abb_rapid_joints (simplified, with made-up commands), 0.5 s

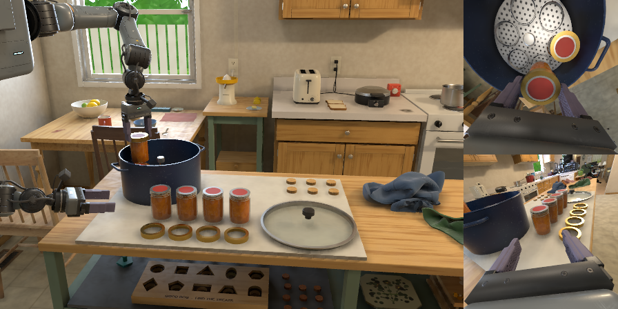R joints 7 31 -83 93 40 0 -154, 354 18 104, 76 61 -21, 63 -78 0, 84. L joints 97 70 -125 128 -65 -16 -72, 312 335 212, 0 1 -100, -59 -81 0, 72. Torso joints 708. Base. Camera 985 -994 665, -22 91 -34, 97 23 0
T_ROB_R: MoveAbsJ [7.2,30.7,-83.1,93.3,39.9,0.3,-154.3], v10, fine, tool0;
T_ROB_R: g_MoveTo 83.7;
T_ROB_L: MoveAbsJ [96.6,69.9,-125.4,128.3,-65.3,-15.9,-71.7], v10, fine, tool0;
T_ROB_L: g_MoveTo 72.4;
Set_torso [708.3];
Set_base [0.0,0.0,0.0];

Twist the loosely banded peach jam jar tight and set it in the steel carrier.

T_ROB_R: MoveAbsJ [7.3,30.7,-83.1,93.2,39.8,0.4,-154.2], v10, fine, tool0;
T_ROB_L: MoveAbsJ [81.3,65.7,-122.7,118.5,-54.3,-21.3,-79.2], v200, fine, tool0;
T_ROB_L: g_MoveTo 63.4;
Set_torso [709.2];
Set_base [0.0,0.1,0.0];
